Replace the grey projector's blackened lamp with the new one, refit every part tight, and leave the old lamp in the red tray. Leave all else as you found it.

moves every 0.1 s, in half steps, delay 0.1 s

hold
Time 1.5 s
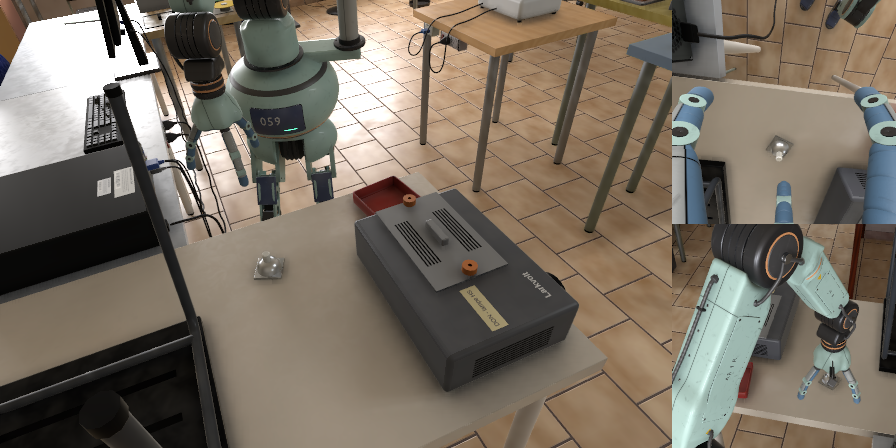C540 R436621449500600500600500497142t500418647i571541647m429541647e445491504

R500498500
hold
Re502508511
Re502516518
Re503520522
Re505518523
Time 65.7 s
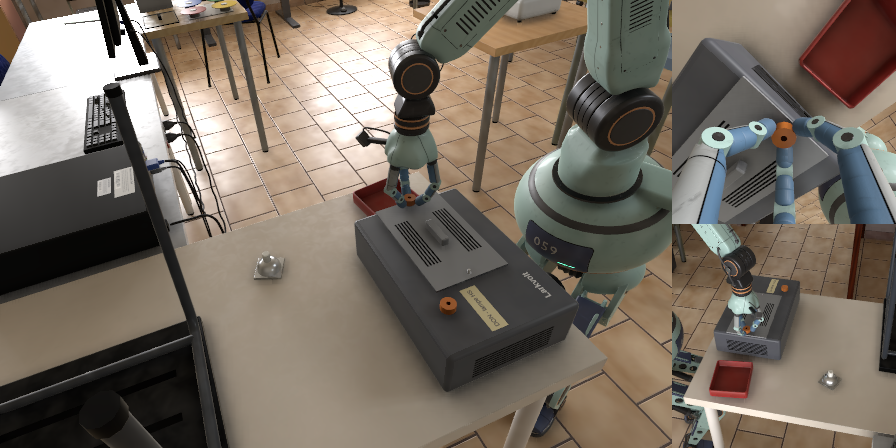C540 R525634425500600500579500562020t500482647i516509647m485509647e593516427

R500498500500402500500i488493493
R501498498500390500500t500509495i487493493m515492492
R501498498500384500500t500511495i485492492m516491491
R502498501500384500500t500513494i483491490m518490489
R502498501500382500500i482491490m519490489
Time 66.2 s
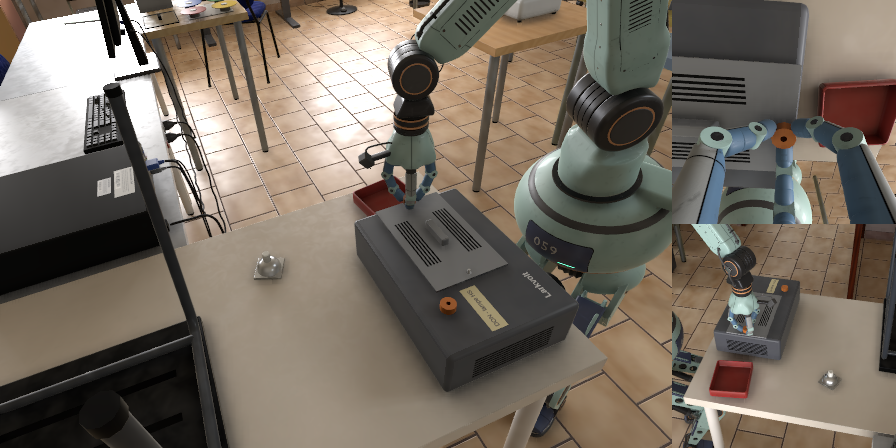C540 R525634425500600500499500600018t500483646i515508646m485509646e593516427

R502498501500384500500
R502498501499384502500
R500498500499384502500
R500498500502384501500
R500498500502382501500
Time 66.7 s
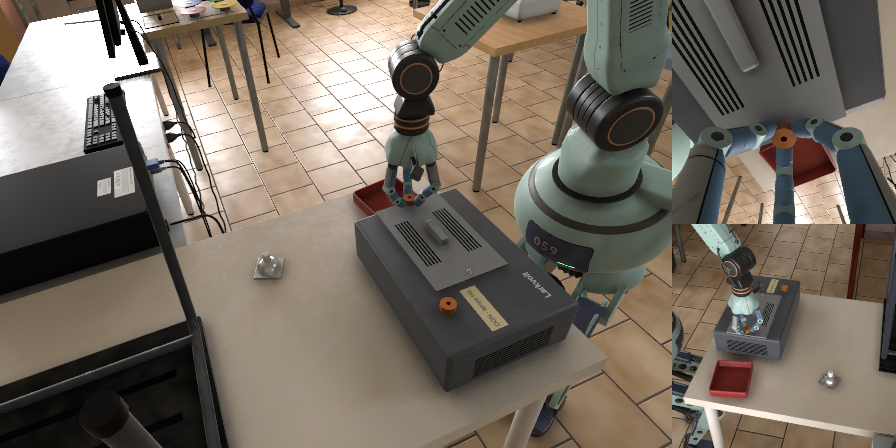C540 R525634425500600499415500553018t500483646i515508646m485509646e593516427

R500498500500386500500
R499498502500384500500
R499498502500384500500
R500498500499382502500
R500498500499382502500
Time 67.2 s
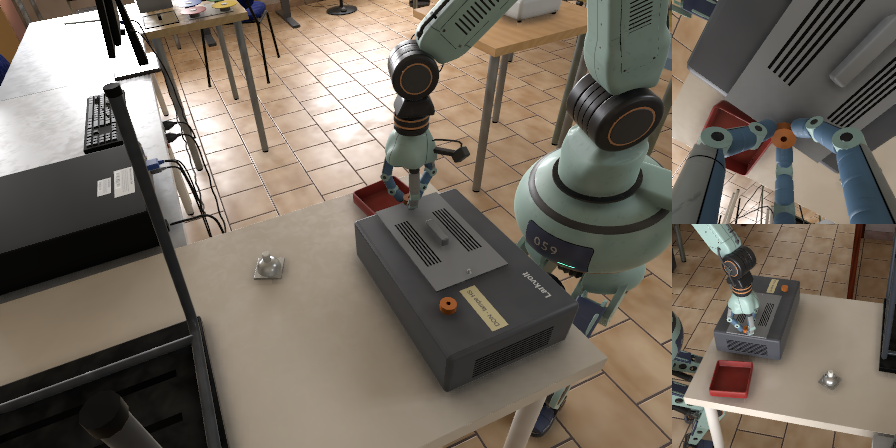C540 R526634425500600500421500439018t500483646i515508646m485509646e593516427

R500498500502384501500
R500498500502382501500
R500498500500384500500
R500498500500384500500
R498498499499386502500
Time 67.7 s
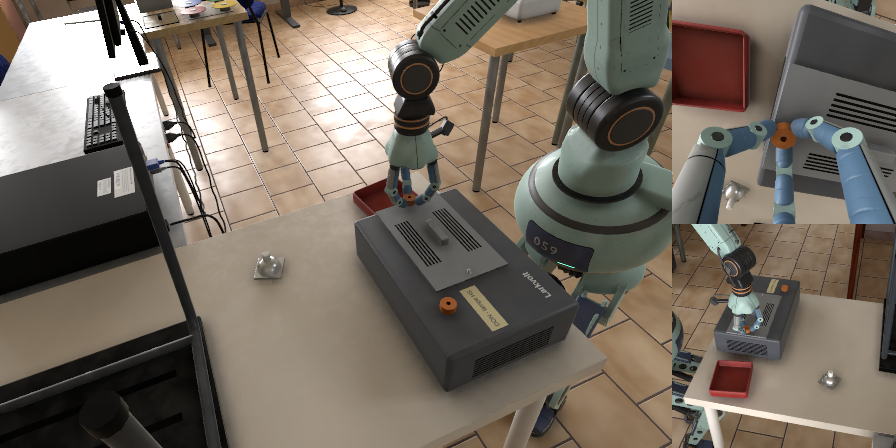C540 R526634425500600500520500402018t500483646i515508646m485509646e593516427

R498498499499390502500
R500498500502400501500
R500498500502420501500
R500498500500442500500
R500498500500470500500
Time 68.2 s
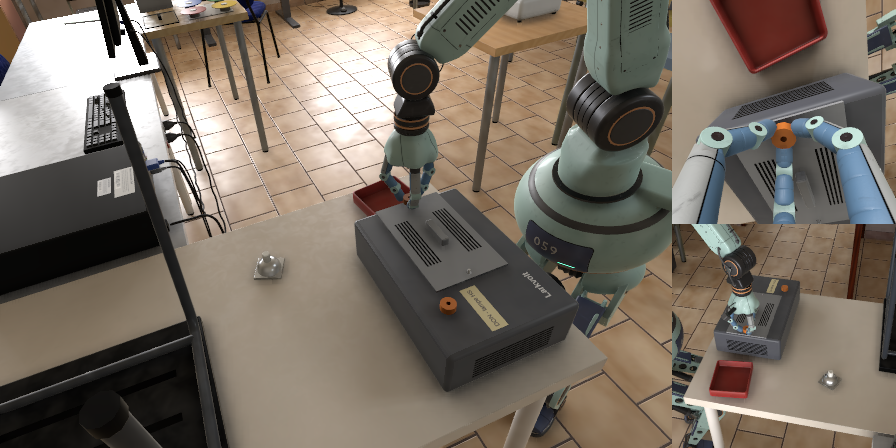C540 R526634425500600500592500460018t500483646i515508646m485509646e593516427

hold
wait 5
R500496500
hold
hold
R500498500500506500500t500510495i486494493m515493492
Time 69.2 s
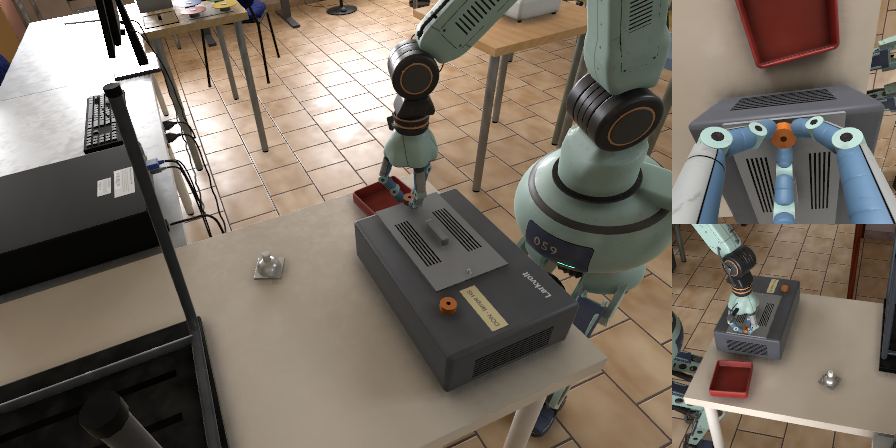C540 R526634425500600500596500473018t500483646i515508646m485509646e593516427

R501498498500516500500t500503499i495498498m505497498
R501496498500540500500t500499500i501501500m499500500
R500498500500566500500t500497500i502502500m497501500
R500498500498592499500t500497500i502502500m496501500
R500500500498608499500
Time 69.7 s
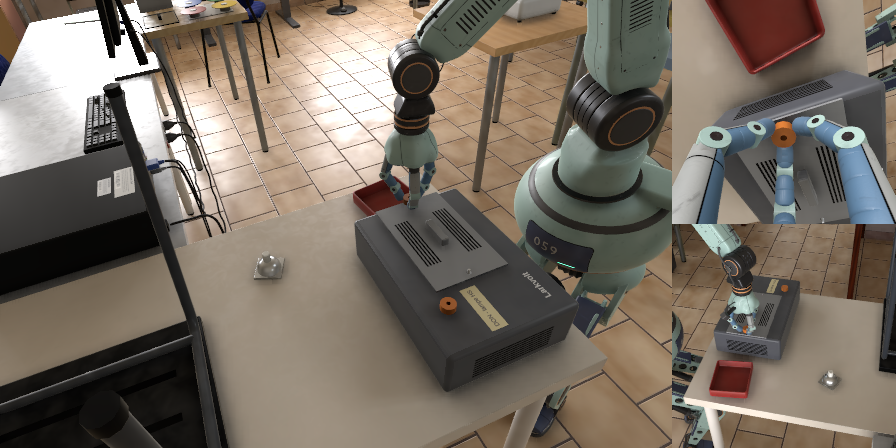C540 R526634425500600500584500445022t500481646i517509647m484510647e593516427

R500500500500616500500i501501500
R500500500500616500500t500499500i501501500m499501500
R500500500500616500500t500499500i501501500m499501500
R500500500501616498500t500499500
R500500500499618497500t500499500i501501500
